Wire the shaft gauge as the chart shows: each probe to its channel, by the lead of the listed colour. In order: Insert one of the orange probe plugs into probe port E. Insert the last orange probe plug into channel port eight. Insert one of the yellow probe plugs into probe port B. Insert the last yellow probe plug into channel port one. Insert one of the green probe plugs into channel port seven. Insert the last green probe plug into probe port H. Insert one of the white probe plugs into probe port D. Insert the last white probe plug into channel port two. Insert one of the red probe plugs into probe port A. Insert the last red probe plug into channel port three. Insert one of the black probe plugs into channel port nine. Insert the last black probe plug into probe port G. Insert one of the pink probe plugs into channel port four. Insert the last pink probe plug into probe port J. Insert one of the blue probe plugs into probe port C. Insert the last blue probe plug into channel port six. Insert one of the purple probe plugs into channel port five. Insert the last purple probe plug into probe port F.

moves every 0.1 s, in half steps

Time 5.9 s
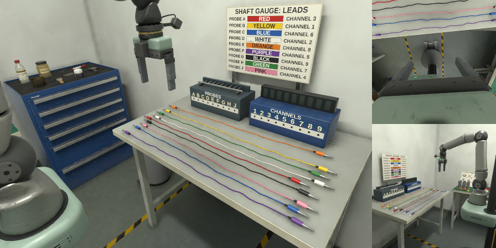C529 R476556410500600500572500430110e403480360

hold
B505500500
B518500500
B534500500
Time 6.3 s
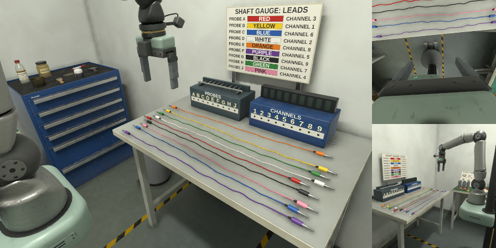C529 R480556413500600500572500430110e405480362

B545500500
B548500500
B543500500
B530500500
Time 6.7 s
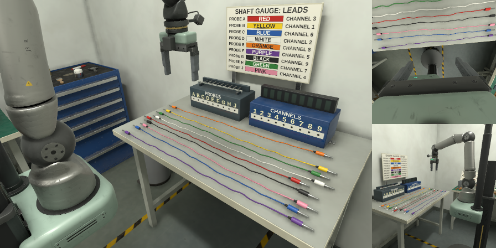C529 R494556428500600500572500430110e419480376

B513500500
hold
hold
hold
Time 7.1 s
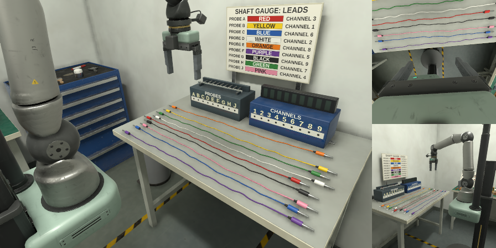C529 R495556428500600500572500430110e421480378

hold
hold
R507496508501500498500
R514492515505500496500
R518490521509500492500
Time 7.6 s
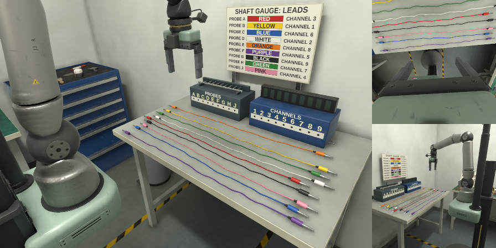C529 R496555430501600501572500430110e422480379

R523488524515500486500
R526484531521500480500
R530482533525500475500
R531480534526500474500
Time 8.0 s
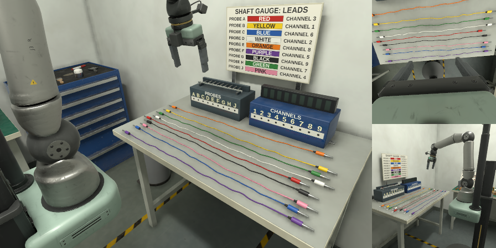C529 R502552436515597516572500430110e419479377

R531482534526500474500
R531480536528498475500
R529480535528498475500
R530478533526500474500
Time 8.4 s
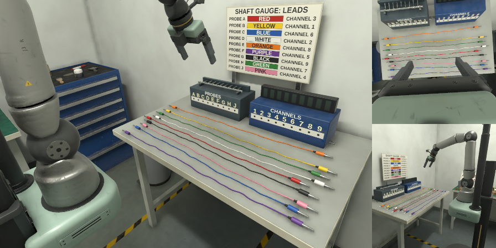C529 R508548443531589533572500431110e415479374

R530478533526500474500
R528480532525500475500
R525482528522500478500
R521484523519500483500
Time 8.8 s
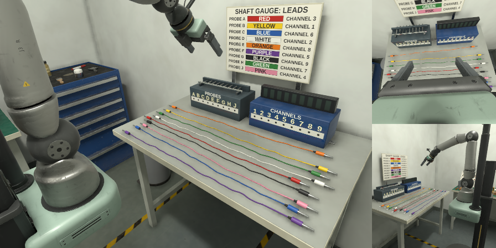C529 R515543451548572550572500431110e414479372

R519484520514500487500
R515488518509500492500
R512492516505500496500
hold
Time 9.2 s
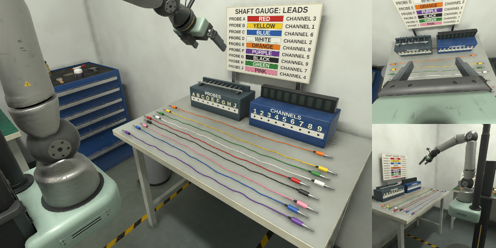C529 R518541455553564555572500431110e415479373

R501500503
hold
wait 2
R500504500
R500516500e500516500
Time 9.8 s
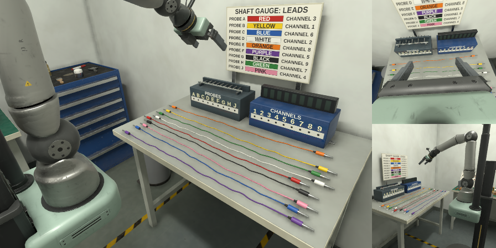C529 R519541455553564555572500431110e415479373

R500532500e500534500
R500544500e500542500
R500552500e502542501
R500550500e502542501
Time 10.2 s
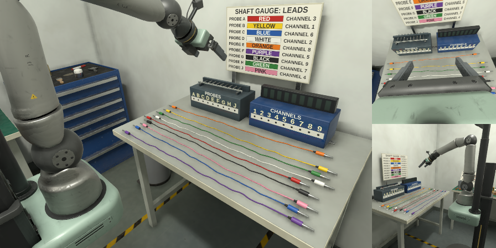C529 R519550455553564555572500431110e416487374

R500542500e500542500
R500538500e498542499
R500540500e500542500
R500536500e498540499
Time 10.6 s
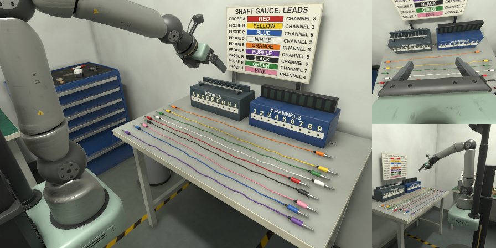C529 R519560455553564555572500431110e416497374

R500522500e497536498
hold
hold
hold
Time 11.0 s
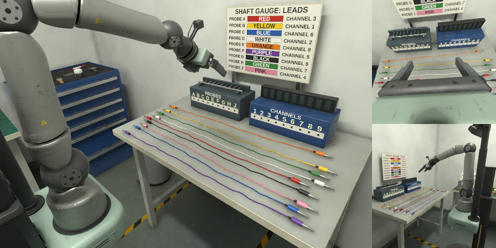C529 R519562455553564555572500431110e415501373

hold
hold
R496506507500500500460
R491510520500498500460
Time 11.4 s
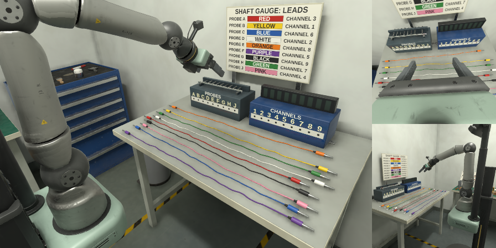C529 R518563457553564555572500431080e415501374

R483518539498494499460
R476526555498490499460
R469534572496482500460
R466540582493474501488
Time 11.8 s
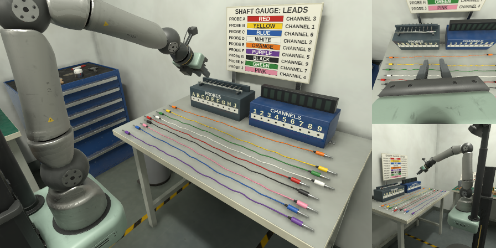C529 R512569470547566559579498439025e419502378

R465540583491468500500
R463538582491464500500
R464536581490464501500
R465536579490464501500
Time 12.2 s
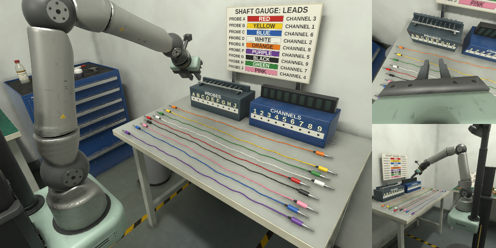C529 R504578488530571564592495462025e428504387

R465538579491464500500
R465538579493464501500
R464536581493464501500
R465536579491464500500
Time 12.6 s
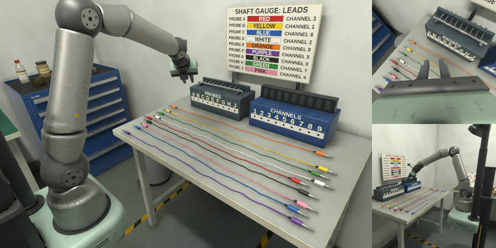C529 R496586506512575565599493490025e438508398

R465538579491464500500
R465538579490464501500
R465536579490466501500
R465536579493466501500
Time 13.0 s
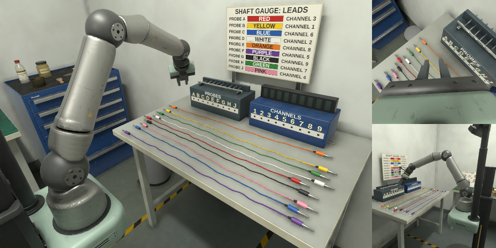C529 R488594523494580560598494517025e447517413

R465538579493464501500
R468538578491464500500
R464538581491464500500
R465538579491466500500
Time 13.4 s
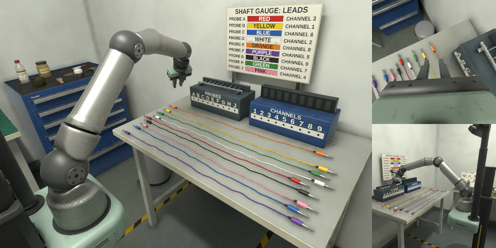C529 R481603541479584550590496544025e454532429

R468544578493466501500
R469550576493468501500
R475560561493474501500
R480566544496482500500
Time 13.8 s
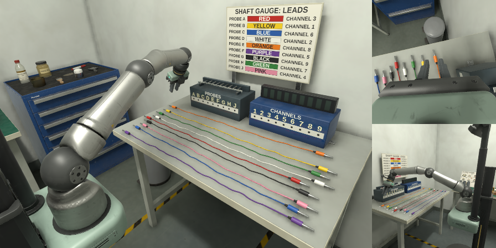C529 R474615555469587539578500563025e456558448

R490562526500490500500
R495552513
R500534504
R502520501
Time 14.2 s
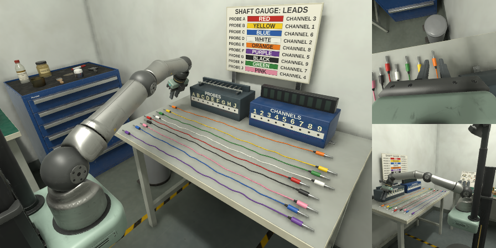C529 R473625558467587538576500565025e456568453

R500510500
hold
hold
hold
hold
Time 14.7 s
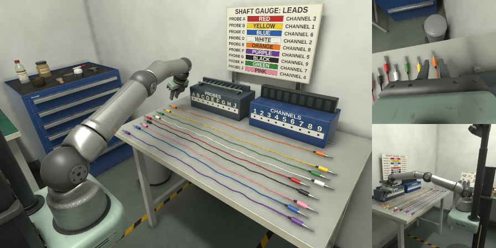C529 R473626558468587538576500565025e456568453

R500506500500498500497
R500514500501496498500
R497522501502492497500
R497528501505488496500
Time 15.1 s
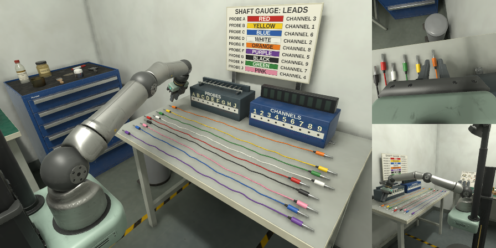C529 R473629558467587538573498569022e456569453

R497534501506486494500
R500536500506486494500
R502534501505490496500
R502532501
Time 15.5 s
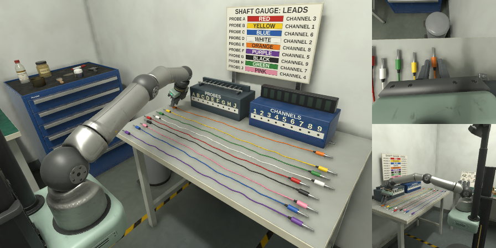C529 R473637558467586538566493574022e458572453

R500524500
R500516500
R502506501
hold
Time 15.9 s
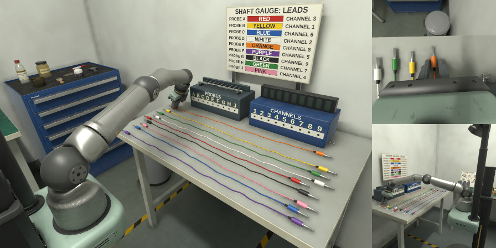C529 R473640558467586538567493574022e458574454

hold
R500500500500500500478
hold
hold
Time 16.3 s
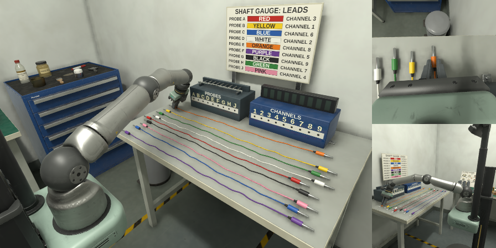C529 R473640558467586538567493574012e458574454

hold
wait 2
R498490499
R498478499
R499458497500506500500
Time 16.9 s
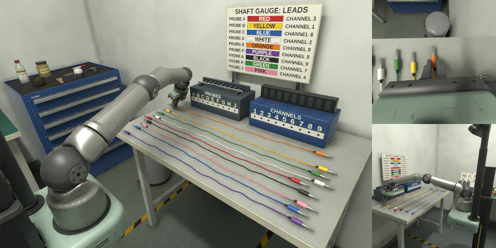C529 R473637558467586538567493574012e458573453

R498444495499514502500
R501440489499524502500
R504448484499532502500
R508458477499536502500
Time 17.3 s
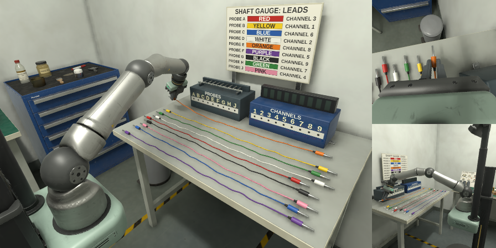C529 R473625555474586544581494559012e456558448

R514466471499536502500e478424465
R517476466500536500500e477430467
R519484462500536500500e480438466
R523492460499536502500e481448469
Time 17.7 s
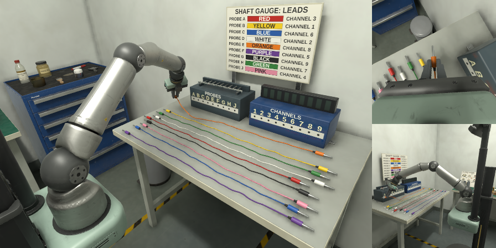C529 R477620548487586549594495534012e452542440

R524498458501536503500e479454472
R521502459499536502500
R521502459499536502500
R523504460499536502500
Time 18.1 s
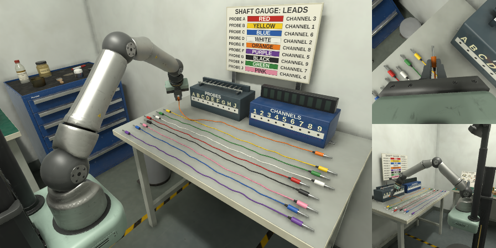C529 R482620538500586552600496507012e447533435

R524504458499536502500
R523504460499536502500
R523502460500536500500
R523502460500536500500
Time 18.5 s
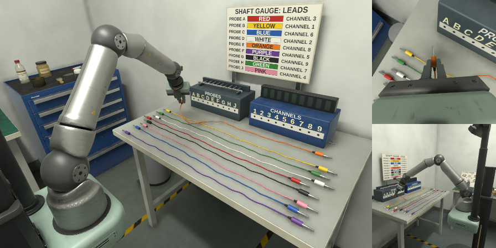C529 R487621529513586550598497479012e441527432

R523504460499536502500
R523504460499536502500
R521504459499536502500
R523504460499536502500
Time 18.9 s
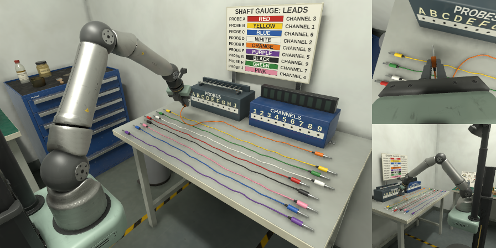C529 R492622521523586545590499456012e434524431

R523504460499534502500
R523504460499532502500
R524502458500530500500
R524504458500522500500
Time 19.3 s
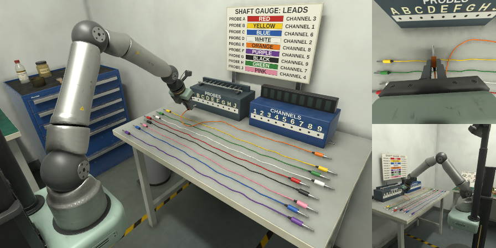C529 R497622511533586538575500434012e427523432

R523504463500514500500
R522506478
R517506494
hold
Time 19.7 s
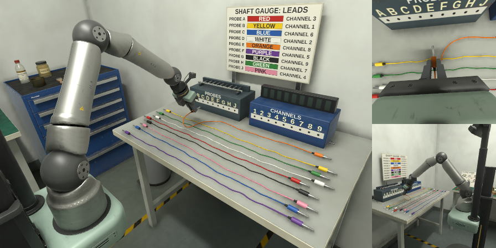C529 R502624507535586536572500431012e428523431

hold
R500500500500502500500
hold
R500500500500500500500
hold
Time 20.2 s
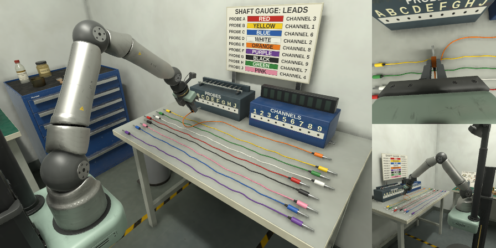C529 R502624507535586536572500430012e428523431

hold
R507500508
R516500516
R528500527499500502500
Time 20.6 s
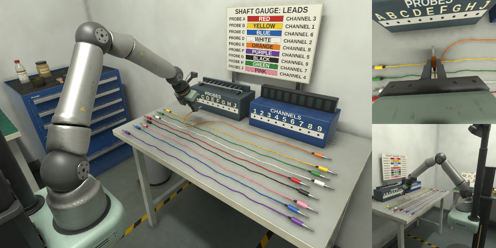C529 R504624510535587536572500430012e430525433

R538498538
R543500545
R543504545500500500500
R535512536499500502500
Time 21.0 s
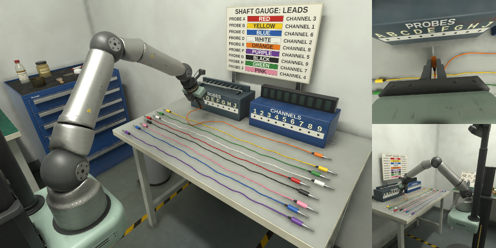C529 R513624519534587535572500430012e436532439

R525520525
R517520519
R514516515
R514510515
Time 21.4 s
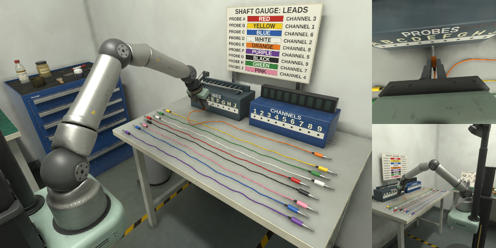C529 R517628523534588535572500430012e440539443

R516504516
R517500519
R519498520
R518500517
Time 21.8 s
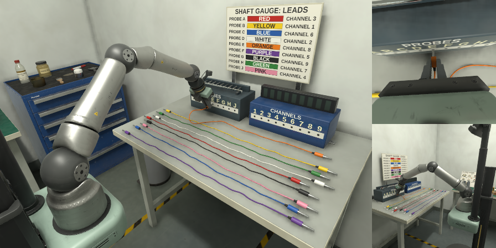C529 R521628527533588534572500430012e443543445

R516500516e507520513
R517500519
R517500519
R519500520
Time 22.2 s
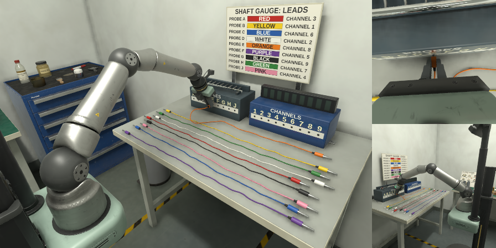C529 R523628529533588534571500430012e444547448

R516500516
R513500514
R512500511
R510500510
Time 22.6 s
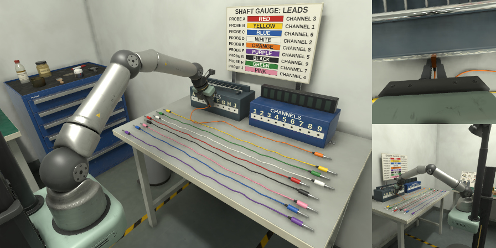C529 R524628530532589533572500430012e446549448

R506500506
R502500501
R498500499
R497500496
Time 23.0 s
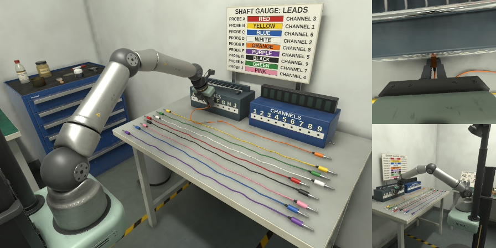C529 R524628530534587535572500430012e445547448

hold
hold
R499500497498500499510
hold
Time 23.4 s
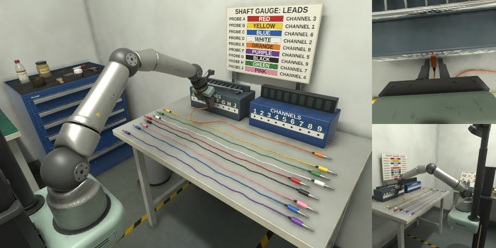C529 R524628530534587535572500430022e445547448

hold
hold
R498498499
R497490498
R494480494
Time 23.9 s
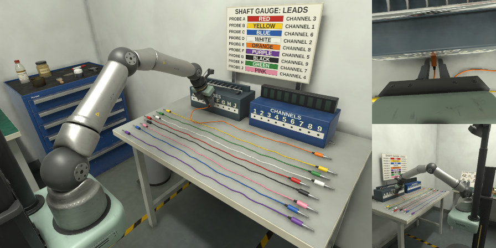C529 R523627529534587535572500430022e444546447

R489464487
R489448475500502500500
R509446455500508500500
R536458435501514498504
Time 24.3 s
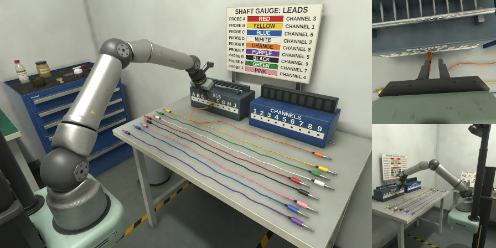C529 R524616521536587533569499427024e441538443

R558480425501520498500
R571494423500526496500
R576502421500530496500
R575502423500530496500
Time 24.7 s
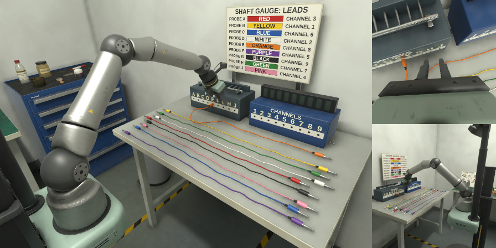C529 R539615504544586526553499415026e443535439

R575504423500530496500
R575504423501532494500e515516506
R576502421501532494500e516520509
R574502425500530496500
